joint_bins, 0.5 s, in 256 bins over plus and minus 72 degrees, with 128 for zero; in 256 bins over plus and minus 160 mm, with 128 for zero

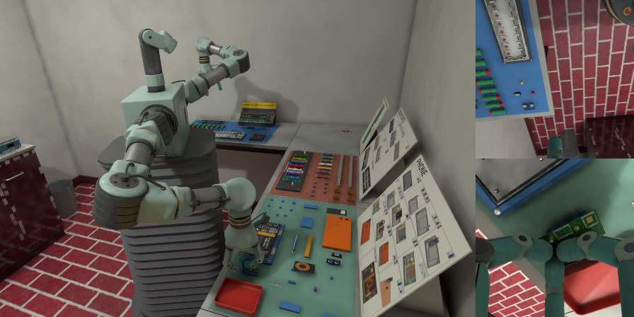R joints 102 92 -124 126 -129 87 -84, 286 -450 830, 0 0 -100, 10 -100 0, 6, tips 0 -11 133, 10 5 132, -10 5 133. L joints 109 23 63 108 21 128 87, 164 587 1123, 0 0 -100, 0 -100 0, 142, tips 0 82 147, 71 -41 147, -71 -41 147. Torso joints 346. Base. Camera 281 -1075 1450, 1 91 -42, 100 -4 -6

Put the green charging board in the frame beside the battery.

121 111 130 135 126 121 154 0 128 128 128 128 128 128 128 128 128 128 128 128 128 128 128 128 255 128 128 128 128 128 128 128 128 128 128 128 128 128
